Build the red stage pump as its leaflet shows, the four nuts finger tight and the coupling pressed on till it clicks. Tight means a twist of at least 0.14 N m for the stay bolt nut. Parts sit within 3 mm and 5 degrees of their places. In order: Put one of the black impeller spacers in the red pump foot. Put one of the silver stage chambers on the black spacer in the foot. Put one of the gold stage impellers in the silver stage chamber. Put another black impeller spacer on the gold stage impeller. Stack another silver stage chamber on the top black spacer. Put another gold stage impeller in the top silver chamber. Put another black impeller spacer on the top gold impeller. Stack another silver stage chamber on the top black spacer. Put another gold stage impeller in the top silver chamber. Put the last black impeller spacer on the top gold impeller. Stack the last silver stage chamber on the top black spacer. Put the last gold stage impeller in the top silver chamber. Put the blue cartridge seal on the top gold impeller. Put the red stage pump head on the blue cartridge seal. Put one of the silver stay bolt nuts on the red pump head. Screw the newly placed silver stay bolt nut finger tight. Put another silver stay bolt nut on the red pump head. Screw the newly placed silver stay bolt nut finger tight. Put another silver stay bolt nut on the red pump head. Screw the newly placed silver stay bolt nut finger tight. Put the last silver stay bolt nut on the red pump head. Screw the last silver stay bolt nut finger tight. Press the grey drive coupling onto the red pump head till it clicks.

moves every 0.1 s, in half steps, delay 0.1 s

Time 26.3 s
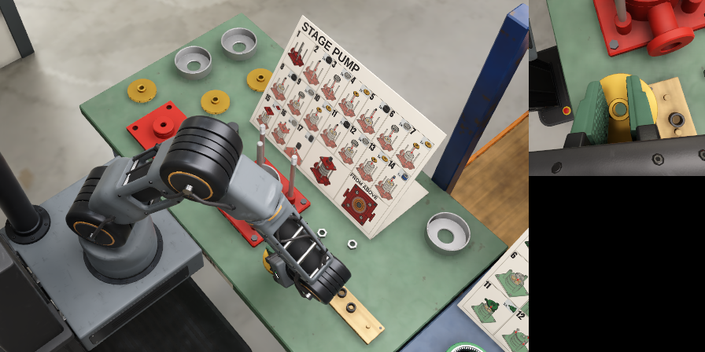C558 R510789387462571559584500554021e478687373

R486388551503492500500
R485390556501492502500
R484396561501492502500
R482406574501492502500
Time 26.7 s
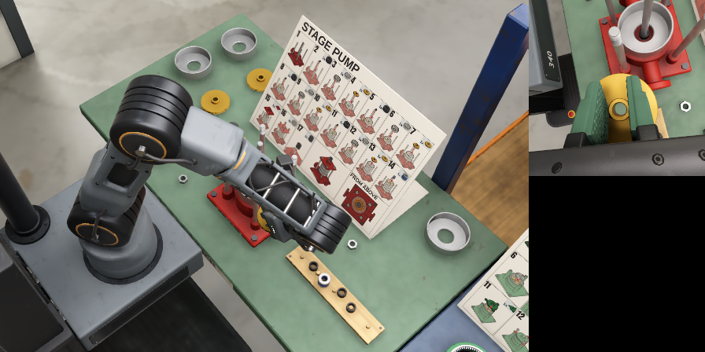C558 R507765399459571557581500558021e461677382

R478420588501492502500
R477450602501494502500
R477480607503494500500
R483502584503494500500
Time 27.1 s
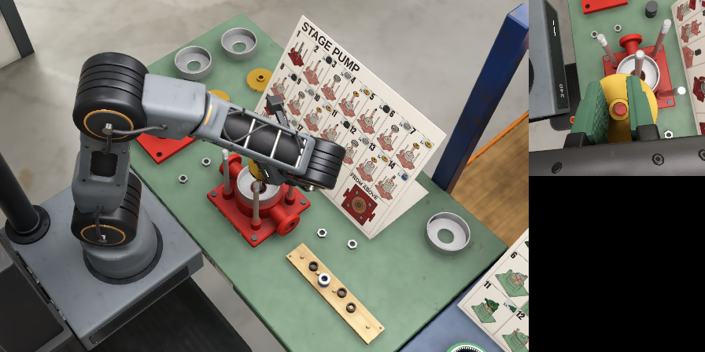C558 R502749417455571555578501563021e449673387

R489514552
R497512524
R499504508
hold
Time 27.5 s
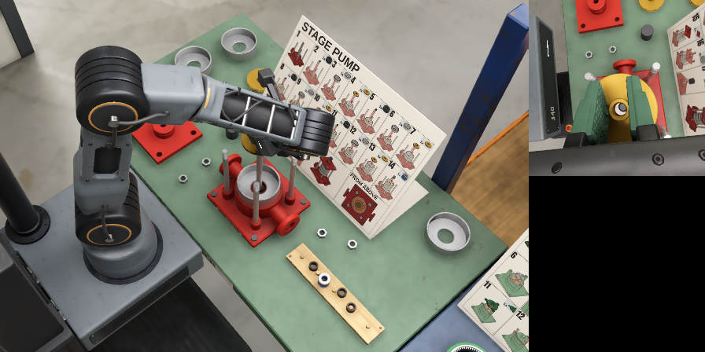C558 R499750430454570554576500565021e449673389

hold
R500512500
R500522500
R500524500
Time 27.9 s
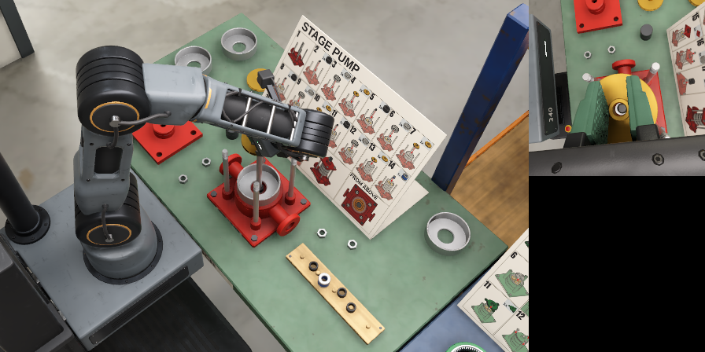C558 R499752430454570554576500565021e449673390

R500522500
R502520499504500505500
R502518499511500509500
R503512497520500517500
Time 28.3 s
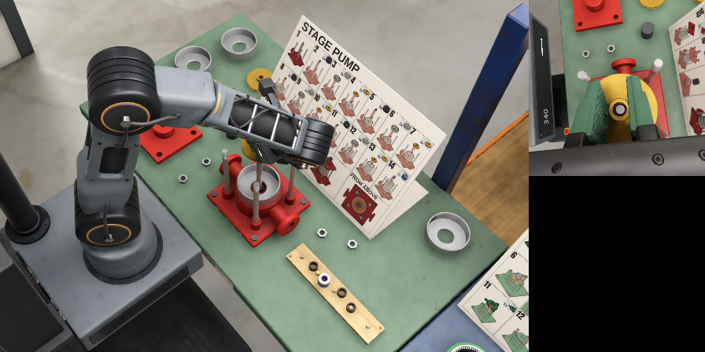C558 R499757430452568556576500565021e453674390

R503504497525500520500
R505502496528500523500
R503502497528500523500
R503504497528500523500
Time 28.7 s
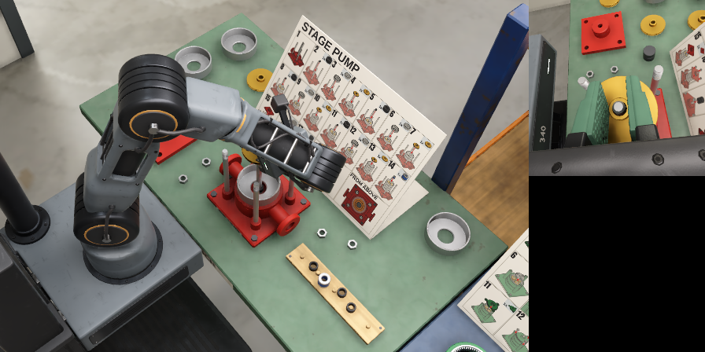C558 R499758430443547567576500565020e462677390

R505502496528500523500
R505504496528500523500
R503504495528500523500
R505504496528500523500
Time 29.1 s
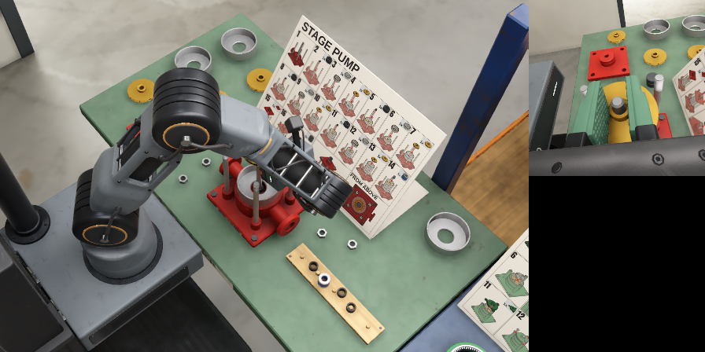C558 R500759429437522574576500565020e474683389

R505508496525498520500
R503522497516498513500
R502540499505500506500
R502564499501500502500
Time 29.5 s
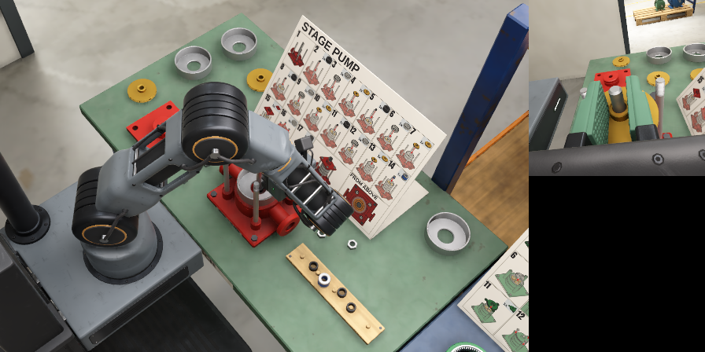C558 R500762428435502576576500565020e484690388

R503582500
R503590500500500500500
R503586500
R503568500
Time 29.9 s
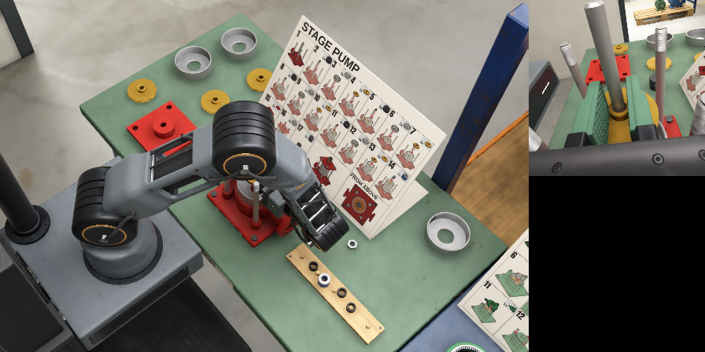C558 R500780428435500576576500565020e494701389

R503544500
R503520500
R503506500
hold
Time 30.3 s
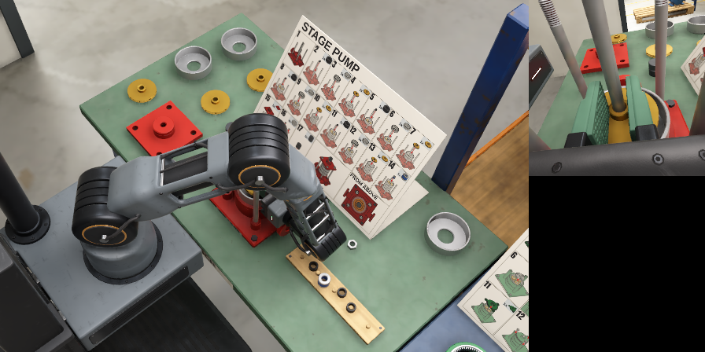C558 R500788428435500576576500565020e500709389

hold
R500500500500500500500
hold
hold
hold
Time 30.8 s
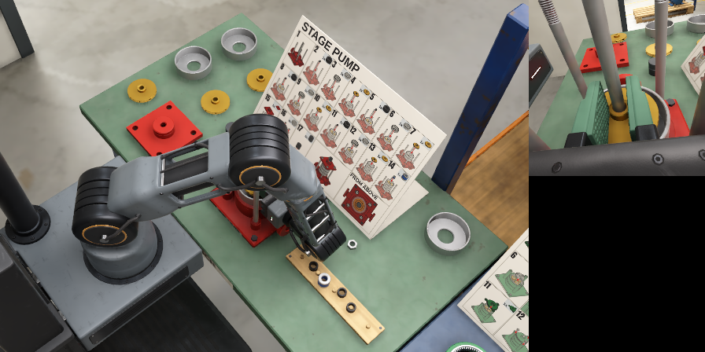C558 R500788428435501576576500565020e500709389

R500498500500500500510
R500498500500500500509
hold
hold
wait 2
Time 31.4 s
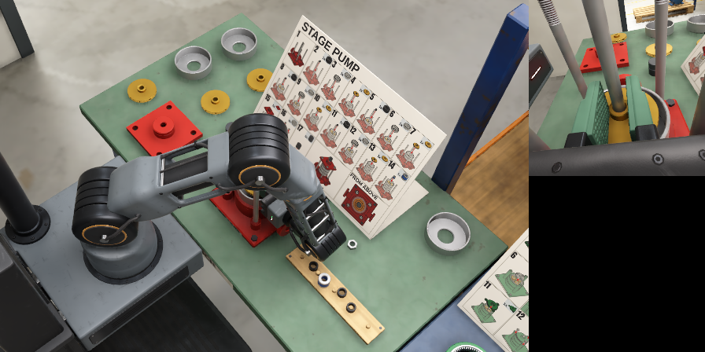C558 R500788428435501576576500565025e500709389

hold
hold
R509480489499500498500
R518452481497500497500
R520422477492500494500
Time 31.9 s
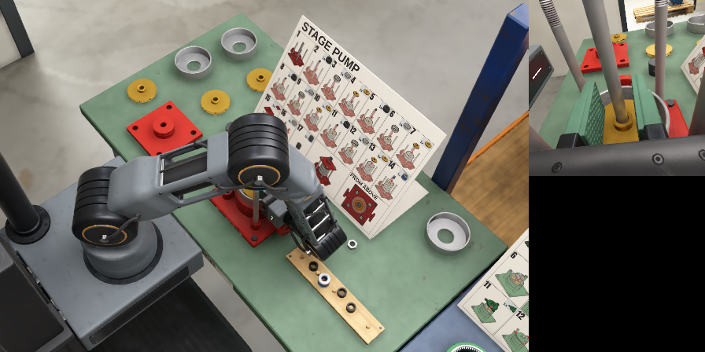C558 R501787428435501576576500565029e499708388

R522406473485500489503
R529422457477500480500
R541462441471500475500
R549522431468500475500
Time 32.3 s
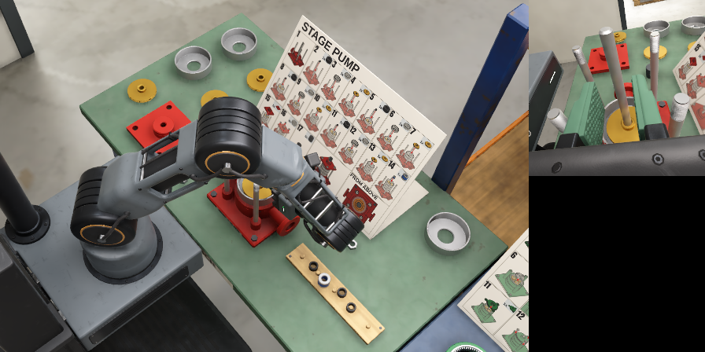C558 R507769421436516575576500565032e487693385

R549574428469500474500
R548600430469500474500
R548602430469500474500
R546602428471500475500
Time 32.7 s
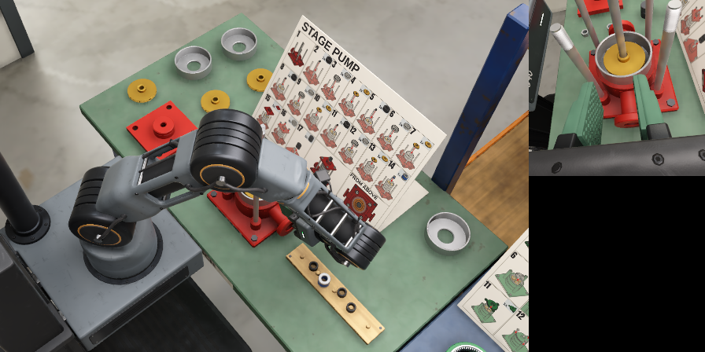C558 R517781405442545568576500565032e489695379

R546598431472500477500
R538578446476500481500
R524552463483500486500
R513528481491500492500
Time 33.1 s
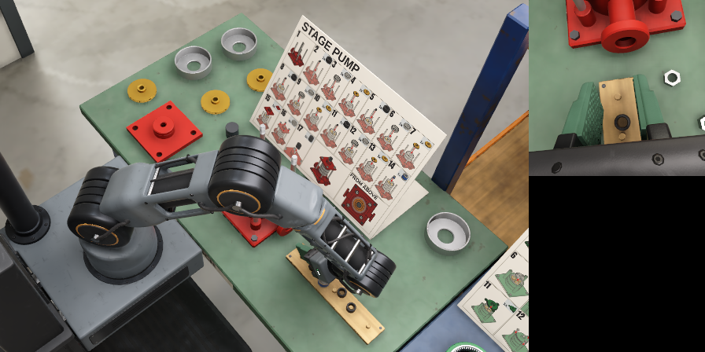C558 R527800391451566557576501565032e495704374

hold
R500502500499500498500
R498500501
hold
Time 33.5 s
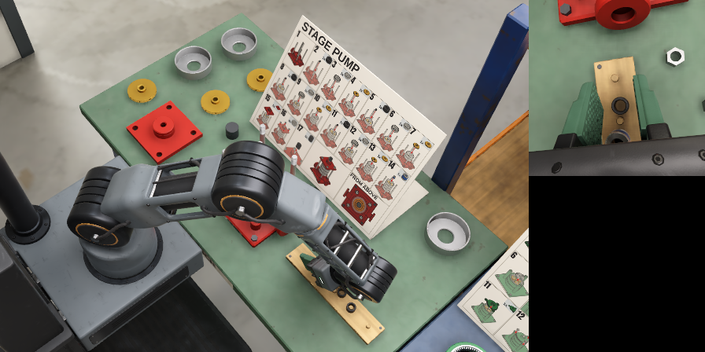C558 R528804389453570554576501565032e496705373

R500502500
R497512500
R496522501
R496524501
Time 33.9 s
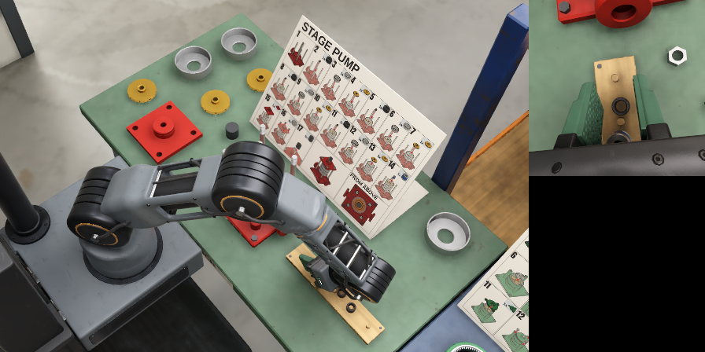C558 R528806389454570554576500565032e496705373

R498522501
R500514500
hold
hold
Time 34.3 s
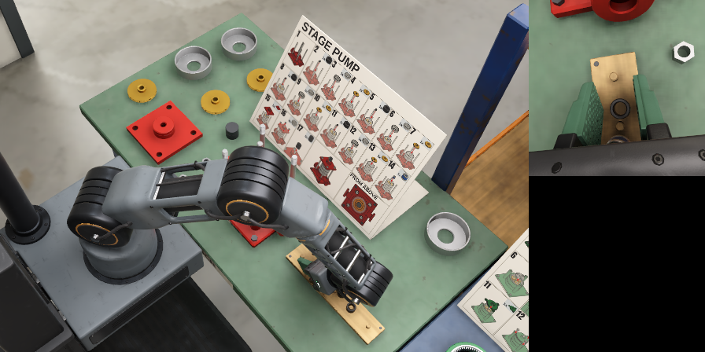C558 R527810389453570554576500565032e498708373

R500500500500500500484
hold
hold
hold
hold
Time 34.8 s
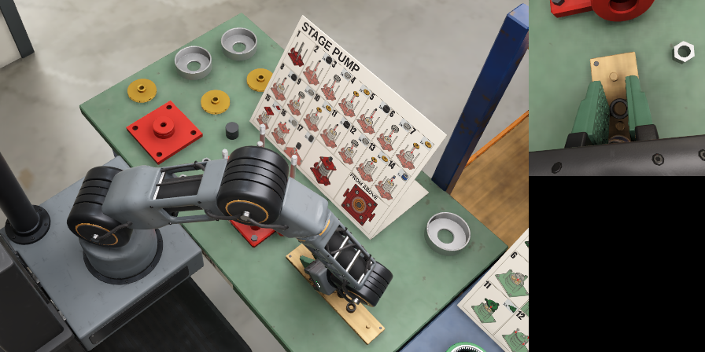C558 R528810389453570554576500565020e498708373

hold
R500500500500500500496
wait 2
R497480503
R494458508
R484434524
R473420542
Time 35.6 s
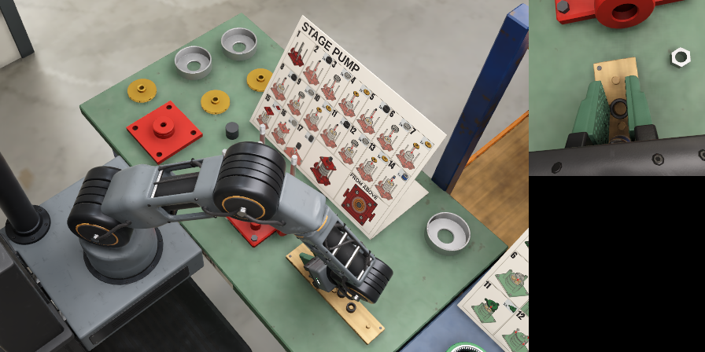C558 R527805390454570554576500565019e496705373

R464410550
R462406551
R464406553
R464404553
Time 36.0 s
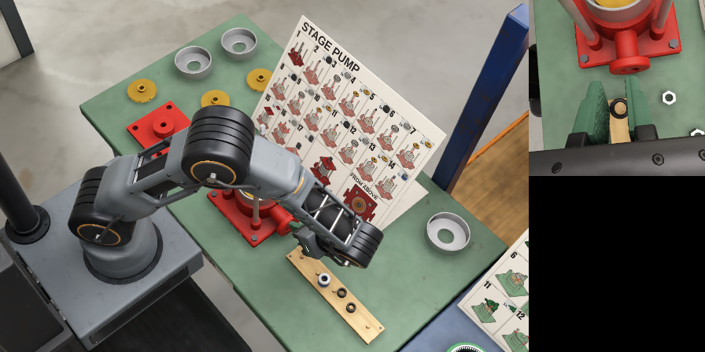C558 R520786399454571554576500565019e483690380

R462406554
R462408554
R460410558
R457414561
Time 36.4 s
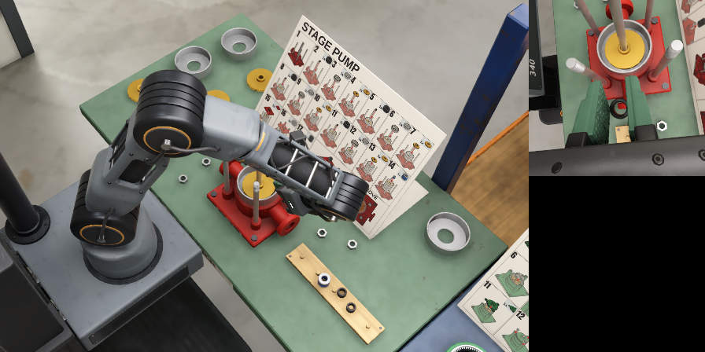C558 R512766411454571553576500565019e467679386

R454428566
R452450570
R463482555
R476508537503500500500
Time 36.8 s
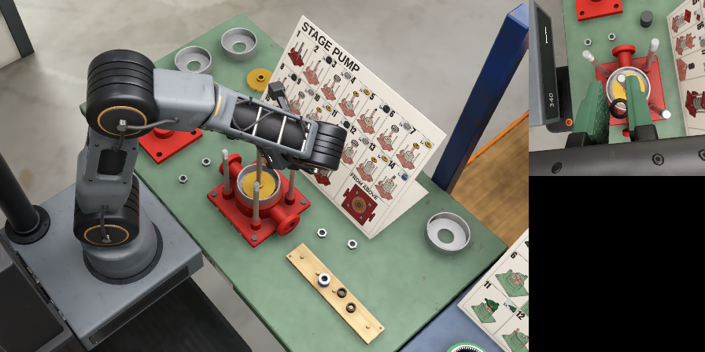C558 R502750425454571553576501565019e451674389

R489512518
hold
hold
hold
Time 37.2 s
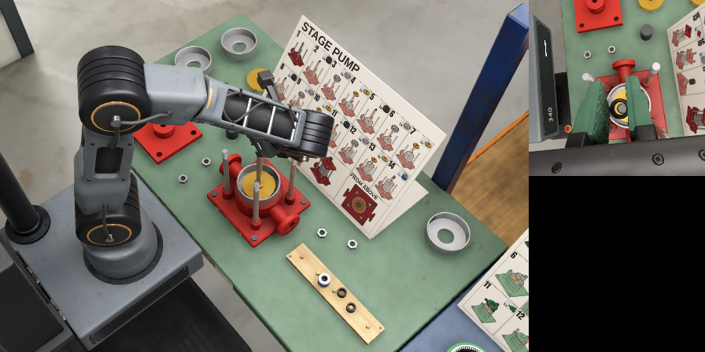C558 R499752430454570554576500565019e449673390

R502510499
R502522499
R502526499
R500524500501500502500
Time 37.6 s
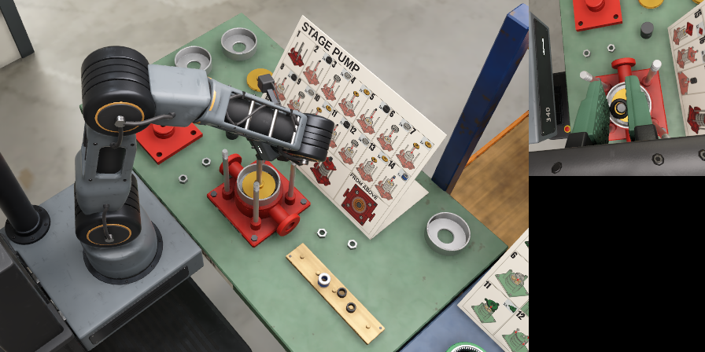C558 R499755430454570554576500565019e451673390

R502516499511500509500
R503508497521500519500
R503504497528500523500
R505504496529500525500
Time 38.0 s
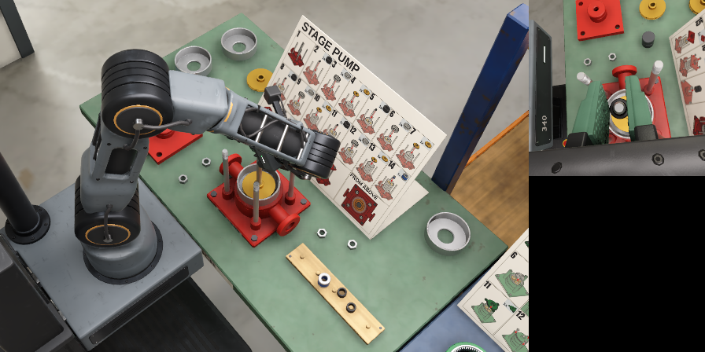C558 R499757430447559561576500565019e457675390

R505504496529500525500
R505504496529500525500
R505504496529500525500
R505504496529500525500
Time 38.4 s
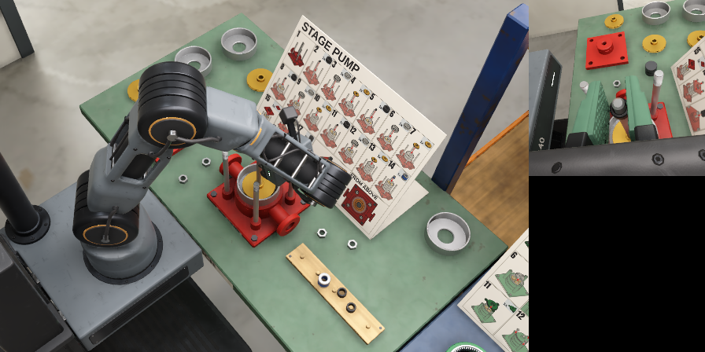C558 R500758429439533572576500565019e469680389

R505506496529500525500
R505508496528500523500
R503520497520500517500
R503534497512500508500
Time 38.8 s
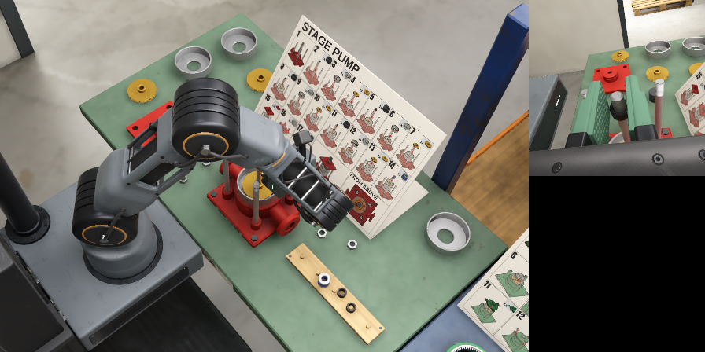C558 R500760428435506576576500565019e480687388

R502558499505500503500
R503580500
R503592500
R500592500
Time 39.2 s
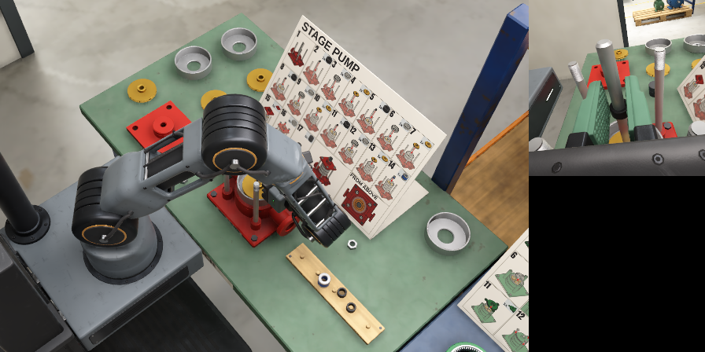C558 R501774428435501576576500565019e491697388

R501572502
R501548502
R501524502
hold
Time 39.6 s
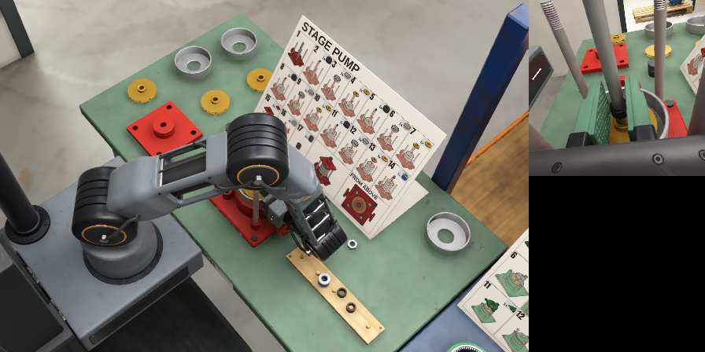C558 R501788428435501576576500565018e499708389

hold
hold
R501498502500500500511
hold
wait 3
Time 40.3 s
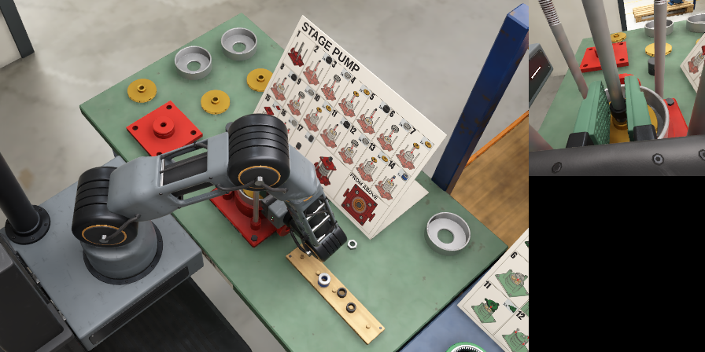C558 R501788428435501576576500565021e500709389

R500500500
hold
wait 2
R508478491
R516452478499500498500
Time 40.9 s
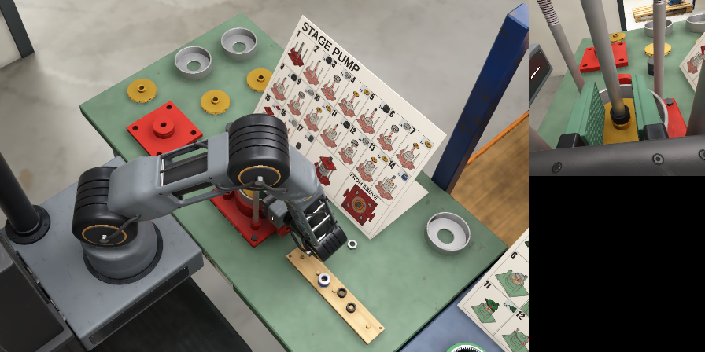C558 R501788428435501576576500565029e500709389

R519420473492500494500
R517396477487498488493
R509384487481494484500
R499386496479488481500
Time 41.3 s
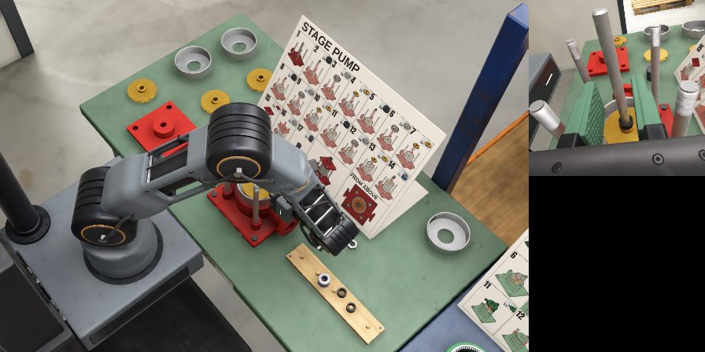C558 R505772423435509575576500565029e490696386

R479402518474474473500
R460426545470458465500
R447472573466450458500
R442518589469448452500
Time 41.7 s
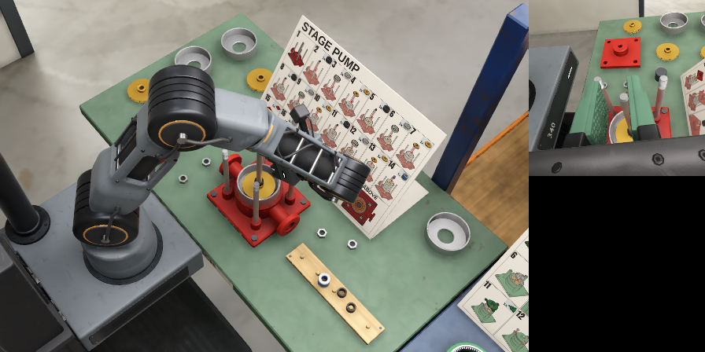C558 R501751427427537558562499579022e470681391

R444544594477448452500
R448554593482450452500
R451558593487452451500
R452560594492454451500
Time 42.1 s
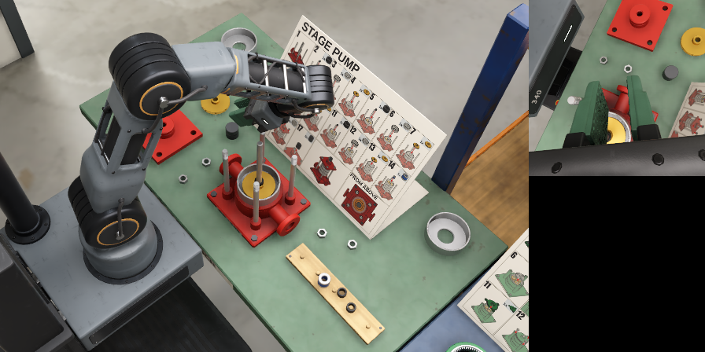C558 R488758447432571518526500597022e459678401

R453560596498454452500
R455560597502454451500
R456562599505456454500
R457562600509462458500
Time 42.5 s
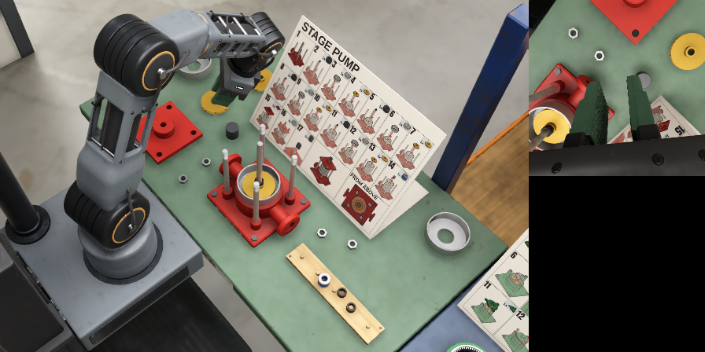C558 R478771468461592496490500600022e454679413

R461562602510468465500
R463564604509474474500
R466568604507482481500
R469572601505488488500
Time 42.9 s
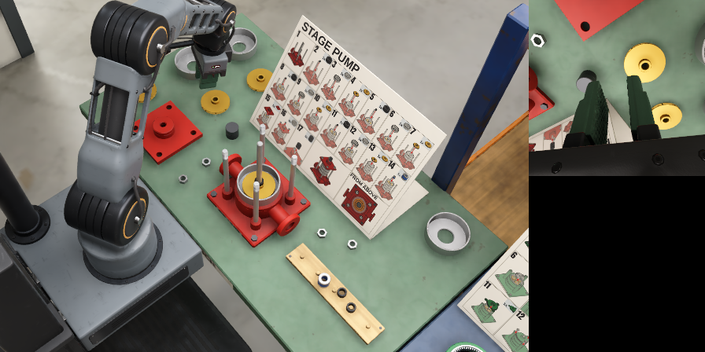C558 R469784490488599495465501594022e450685428

R473574600503496497500
R476574595500504506500
R482560574498508507500
R491544550498508507500
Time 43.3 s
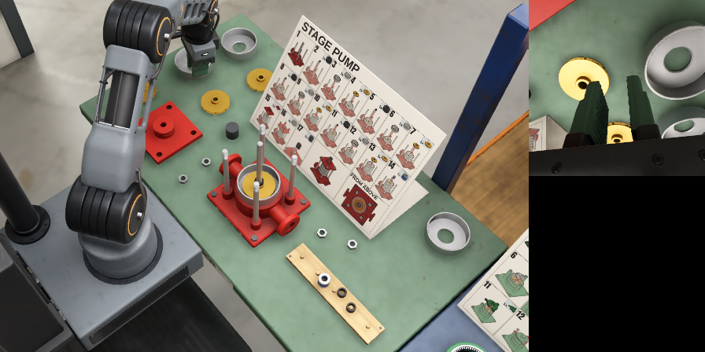C558 R462799511492600496462501592022e449701446

R497524524
R501510507500502503500
R500502500
hold
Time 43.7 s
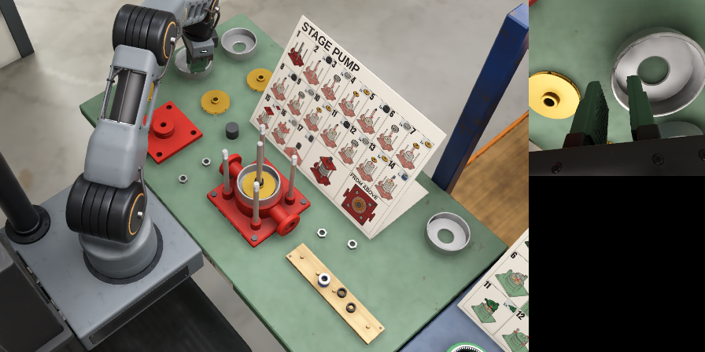C558 R461805518488599495465501594022e449709451

hold
hold
R504514499
R506526498
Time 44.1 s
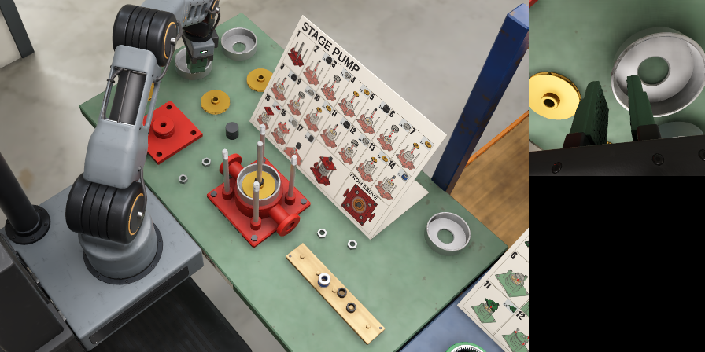C558 R461805518488599495465501594022e450709451

R504532499
R502528499
R500516500
hold
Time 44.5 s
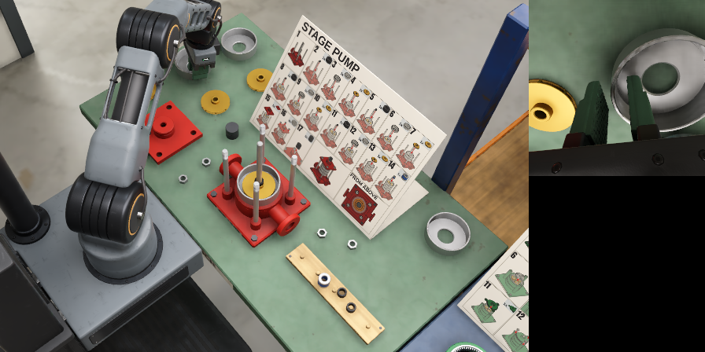C558 R462812518488599495465501594022e450712453

R500500500
R502500499500500500478
hold
R500500500
hold
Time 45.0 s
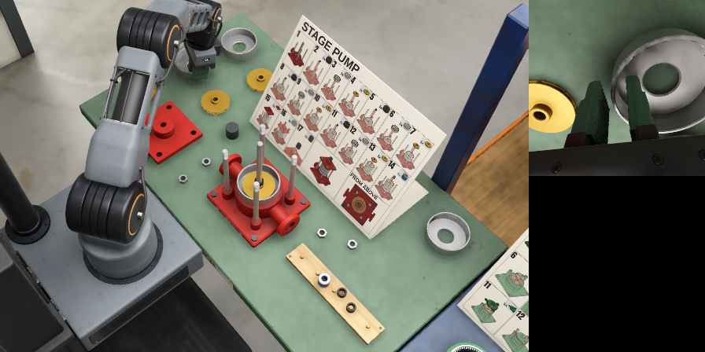C558 R462812518488599495465501594016e451712453

hold
hold
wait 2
R500478494
R507456483503500500500
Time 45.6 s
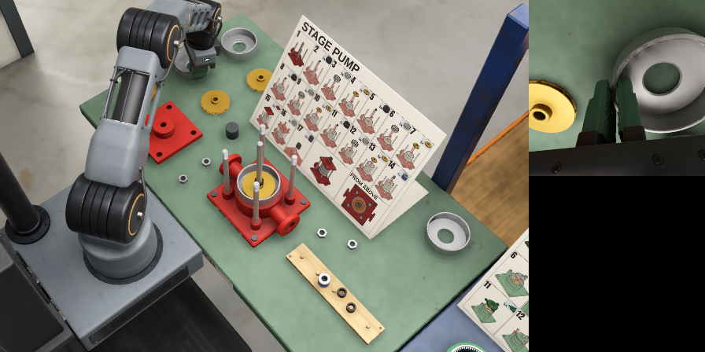C558 R462812518488599495465501594007e451712453

R520436456
R534428423504500502500
R541424407505498503500
R543426402505498503500
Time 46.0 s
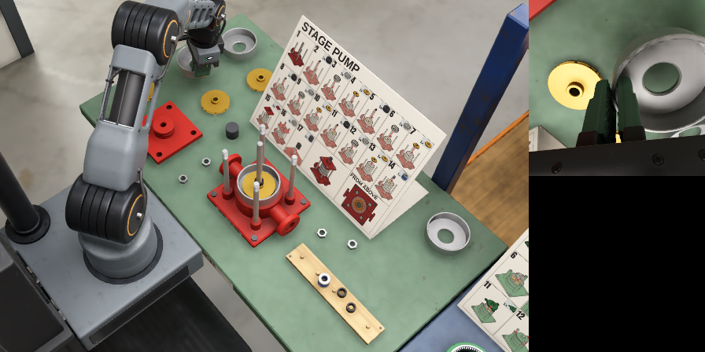C558 R466800509488599496465499594007e451700444

R543426402504498502500
R541426404504498502500
R541426404505498503500
R541426401505498503500
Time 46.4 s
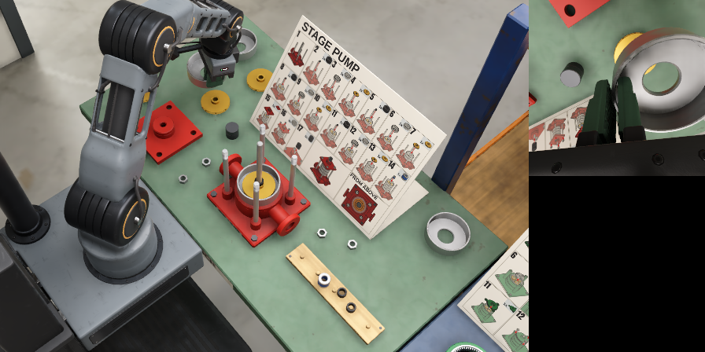C558 R475784487486599500463495593007e452684425

R541426401506498500500
R543426402506498500500
R543428402504498502500
R543428402504498502500
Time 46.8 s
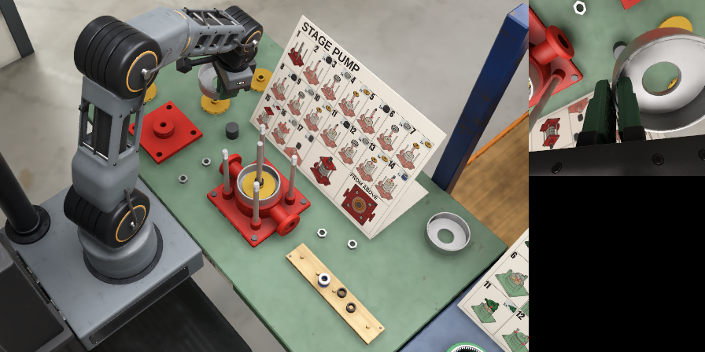C558 R484769466485599504462490592007e448675406

R543426402504498502500
R543426402504500502500
R543428402504500502500
R543430400505498503500
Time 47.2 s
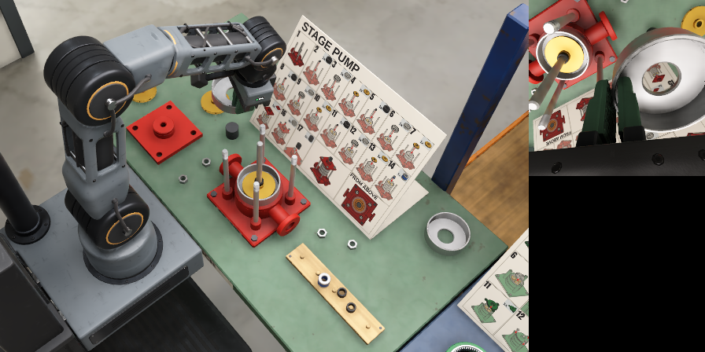C558 R493753445483598507461487591007e440672392

R544436398505498503500
R544450401506498500500
R534500426504498502500
R520552456504498502500
